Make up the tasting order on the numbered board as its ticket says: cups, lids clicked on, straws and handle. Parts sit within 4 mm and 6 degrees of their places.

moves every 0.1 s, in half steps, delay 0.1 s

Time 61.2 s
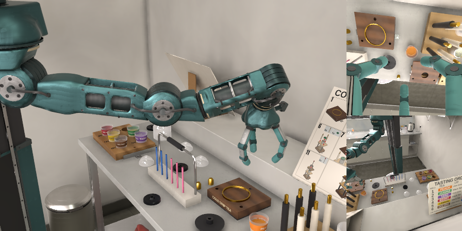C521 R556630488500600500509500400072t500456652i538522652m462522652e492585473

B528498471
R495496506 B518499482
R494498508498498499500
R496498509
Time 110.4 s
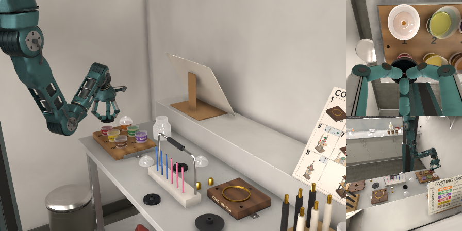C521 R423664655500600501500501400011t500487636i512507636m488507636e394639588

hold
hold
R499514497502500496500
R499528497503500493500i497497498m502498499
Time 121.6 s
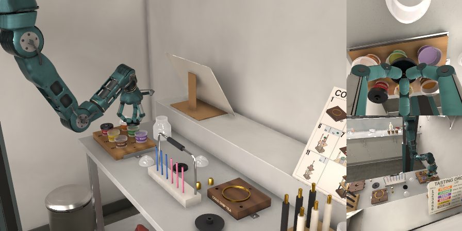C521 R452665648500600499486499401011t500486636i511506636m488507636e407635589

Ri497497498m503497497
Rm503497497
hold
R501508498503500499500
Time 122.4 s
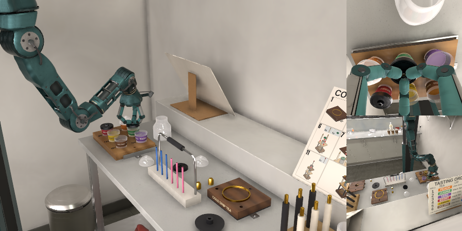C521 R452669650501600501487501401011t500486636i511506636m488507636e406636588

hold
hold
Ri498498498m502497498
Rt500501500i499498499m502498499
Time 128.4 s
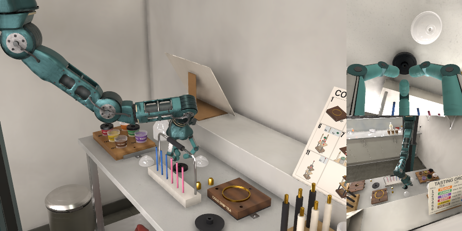C521 R501679585500600500538500408021t500481636i516509637m484509637e442618565

R498540499
R500536500
R500520500
hold
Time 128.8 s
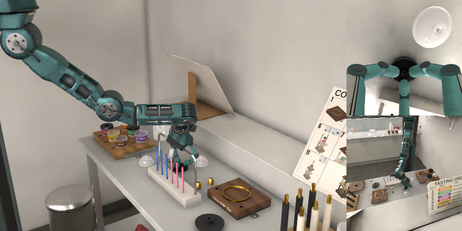C521 R501687585500600500539500408021t500481636i516509637m484509637e443617565

hold
Rt500503500i497498500m503498500
Rt500505500i495497500m505497500
Rt500505500
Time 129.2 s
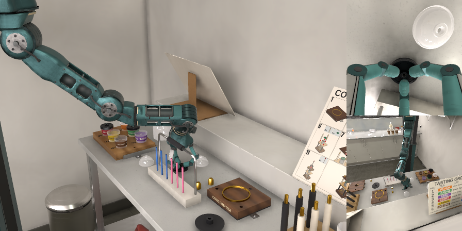C521 R501687585500600500539500408021t500481636i516509637m484509637e443616565

Rt500504501i495497500m505497500
Rt500504500i498499500m502499500
Rt500501499i497499498m503498498
Rt500502497i495497495m505497495
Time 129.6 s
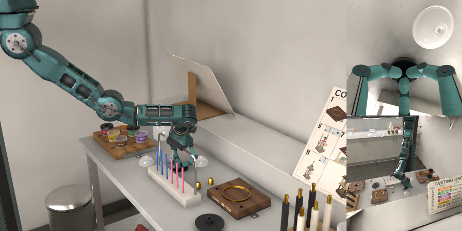C521 R501687585500600500539500408011t500486637i512507638m488507638e443616565

hold
R499500502i496498497m504498497
R498490508
R498478519500502500500
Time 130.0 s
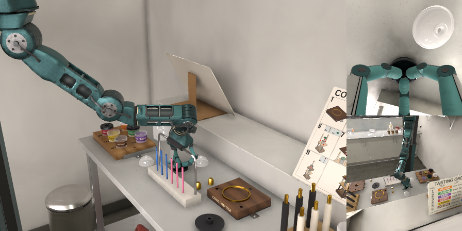C521 R501687585500600500539500408011t500486636i511507636m489507636e443617565

R492470545500506500500
R484464572500508500500
R471458592500510500500
R454456600500512500500
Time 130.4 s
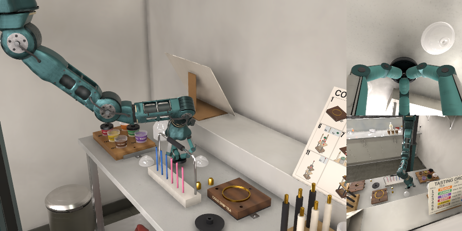C521 R499681594500600500536500407011t500486636i511507636m489507636e440619570

R435458593500514500500
R417458583502516501500
R405462568502516501500
R394466557500516500500
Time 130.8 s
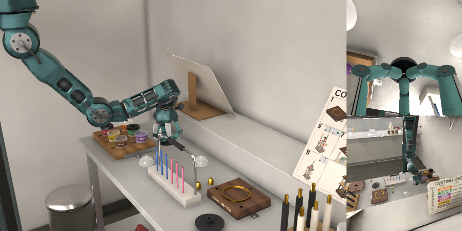C521 R486671614500600500526500403011t500486636i511507636m489507636e429628578

R388474547500518500500
R386478542502518501500
R382486540501516503500
R382492540499516502500
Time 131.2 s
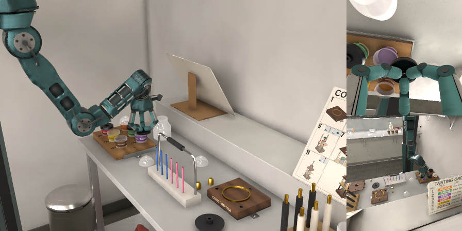C521 R462665626501600500513500401011t500486636i511507636m489507636e412637580

R392500543500514500500
R405504544502510501500
R430506536501508503500
R454508527
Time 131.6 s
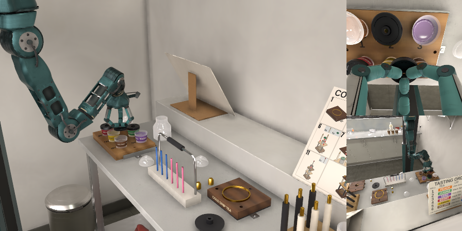C521 R438664635501600500503500400011t500486636i511507636m489507636e397641578

R480504515500502500500
R494502504
R500500500
hold
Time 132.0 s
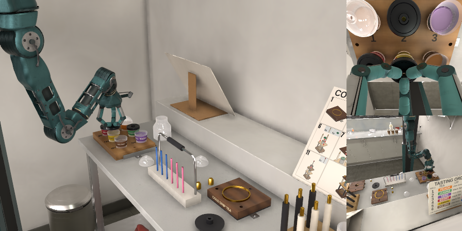C521 R432665639501600500500500400011t500486636i511507636m489507636e394642579

R500502500
R500514500498500504500
R500526500497500507500
R502524501
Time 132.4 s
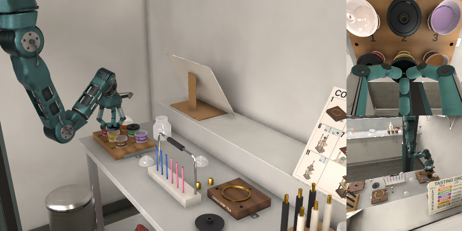C521 R432667639499600499500499400011t500486636i511507636m489507636e394642578

R502520501
hold
hold
hold
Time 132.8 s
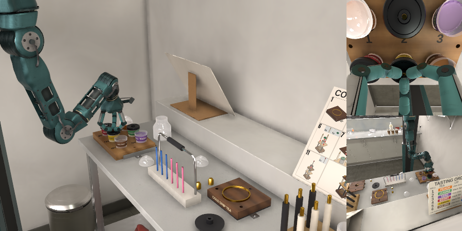C521 R432671639497600498500498400011t500486636i511507636m489507636e394642578

R501500498
hold
R500500500i497498498m503498498
Rt500501499i499499499m501499499
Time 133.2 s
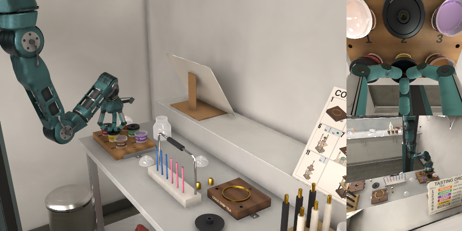C521 R432671639497600499500499400011t500486636i511507636m489507636e394642578

Rt500499500i501500500m499500500
R500498500i501501500
Rt500498500i502501500m498501500
Rt500495500i505503500m495503500
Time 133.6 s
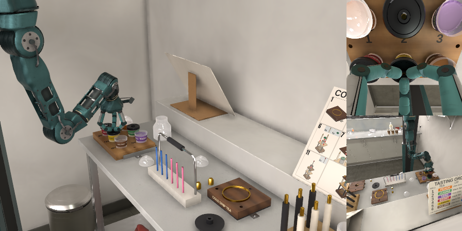C521 R432671639497600499500499400011t500485636i512507636m488507636e394642578

hold
hold
Rt500499500
Rt500500501
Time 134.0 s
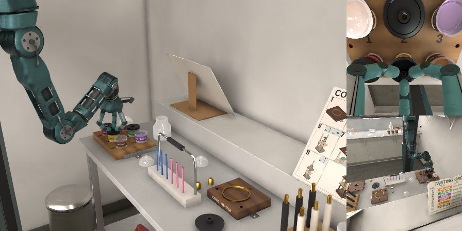C521 R432671639497600499500499400021t500481636i516509636m484509636e394642578

hold
hold
R499504502502500496500t500501500i499500500m501500500
R497506501503500495500
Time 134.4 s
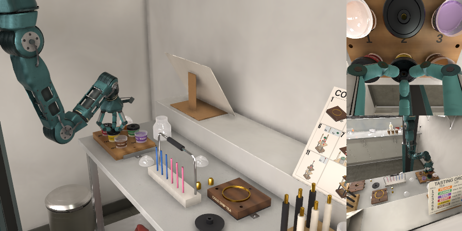C521 R432671639497600499500499400022t500481637i517510636m483510636e394642578

R498504499
R498504499
R500506500
hold
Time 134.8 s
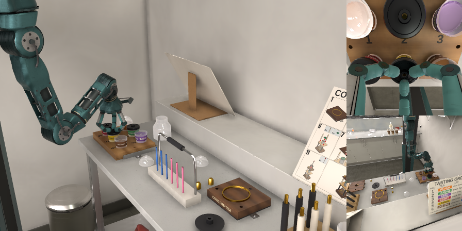C521 R432672639500600500500500400021t500482636i516509636m484509636e393642577

R500506500500500500500
R500508500
R500510500m500500501
R500512500i500500501
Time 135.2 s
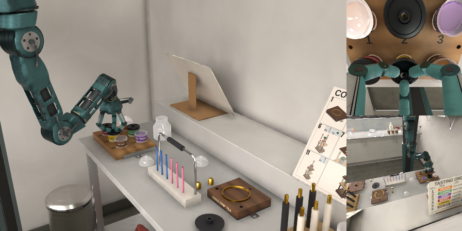C521 R432672639500600500500500400020t500482636i516509636m484509636e392643576

R500516500t500500501
R500520500
R498526499
R498530499i500500502m500500502
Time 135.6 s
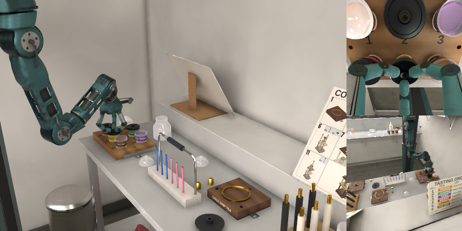C521 R432672639501600501500501400020t500482636i516509636m484509635e392642576

Rt500499501i500500501m500500501
Rt500501500i497499500m502499500
Rt500504499i495497498m505497498
Rt500506498i492495496m508495496
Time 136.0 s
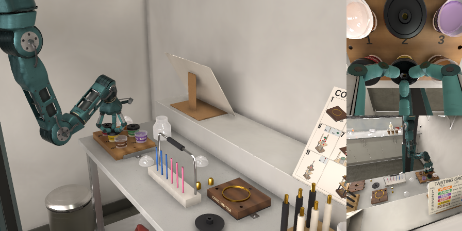C521 R432672639501600501500501400020t500482635i516509634m484509634e392643576

R499522497t500506498i492495496m508495496
R499502497t500503500i495497499m505497499
R499480497t500501501m504498499
R500464500t500499501i497498499m502499499
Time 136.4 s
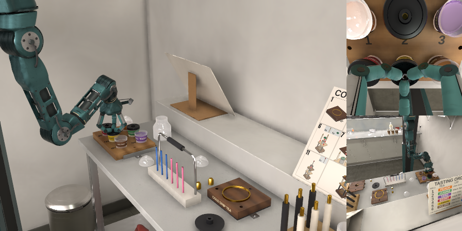C521 R432673639500600500500500400012t500487633i513507633m488507633e392643576

R500460500t500498501i499499500m501500500
R498474499t500498501i501500500m499500501
Rt500500501i500500501m500500501
Rt500497502i504503503m496502503
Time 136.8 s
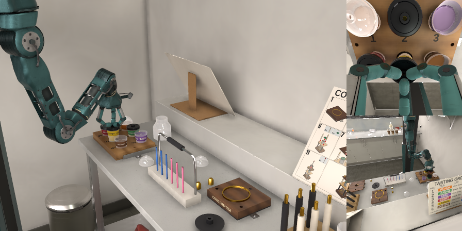C521 R431666639500600500500500400012t500485634i512507634m488507634e394642578

hold
hold
hold
hold
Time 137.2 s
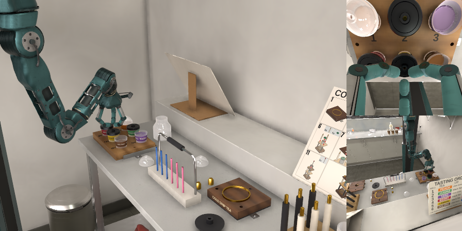C521 R431666639500600500500500400019t500482636i515509636m485509636e394642579

hold
R501500498
hold
hold
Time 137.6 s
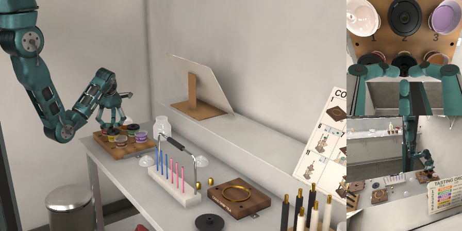C521 R432666639500600500500500400020t500482636i516509637m484509636e394642578

hold
Rt500497503i503501503m497501503
Rt500483512i514508512m486508512
Rt500461518i535520518m465520518
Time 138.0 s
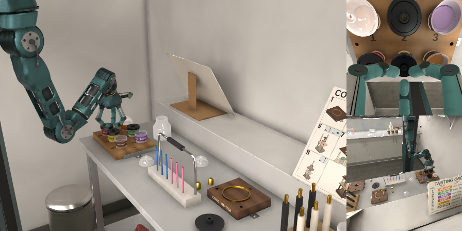C521 R432666639500600500500500400021t500482637i516509637m484509637e394642578

Rt500446513i549528513m451528513
Rt500451504i544526504m456526504
Rt500470498
Rt500487498
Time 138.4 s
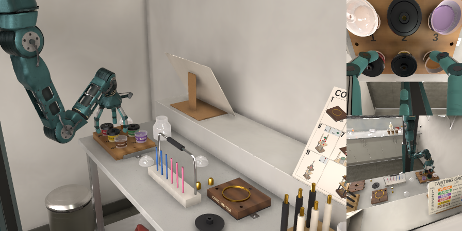C521 R432666639500600500500500400126t500429655i561535655m439535655e394642578

hold
hold
hold
R520496490500504500500t500511500i495497500m505497500
